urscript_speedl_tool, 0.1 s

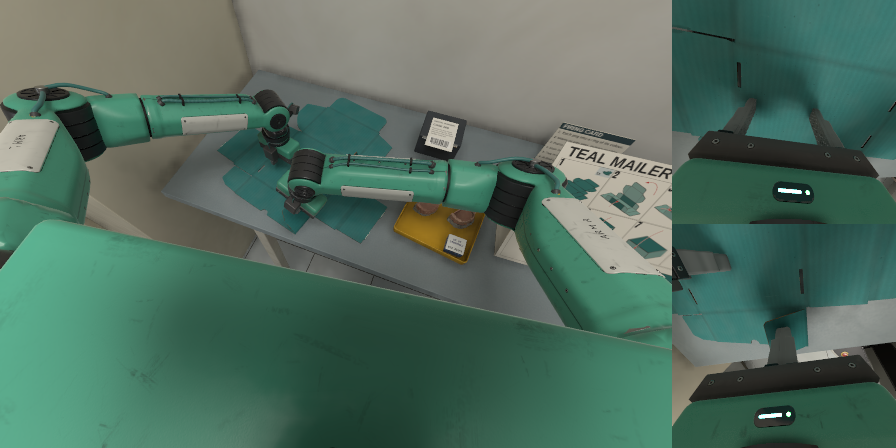R -102 639 370, -24 96 17, 79 29 -54, 0. L -151 672 531, 0 100 0, 81 0 -59, 80. Base. Camera 687, 0 89 45, 100 0 0

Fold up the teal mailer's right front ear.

speedl(in_tool([0.078, 0.134, -0.167, -0.49, 0.00, -0.01]), a=5) # right
rq_move(255) # right
speedl(in_tool([0.000, 0.000, 0.000, 0.00, 0.00, 0.00]), a=5) # left
rq_move(70) # left
set_base([0.000, 0.000, 0.00])
